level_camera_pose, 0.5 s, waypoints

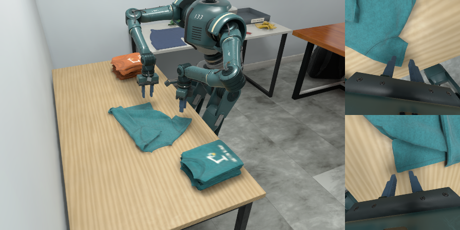R -141 775 1304, -7 100 -2, -92 -7 -37, 34. L 52 773 1169, -3 100 -5, 34 6 94, 34. Base. Camera 1619, 0 57 82, 100 0 0
R465694576493600498408493463034 L513693542497600495534506594034 B500500500

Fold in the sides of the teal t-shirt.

R467695575494600498407494464034 L516694542498600495544506590034
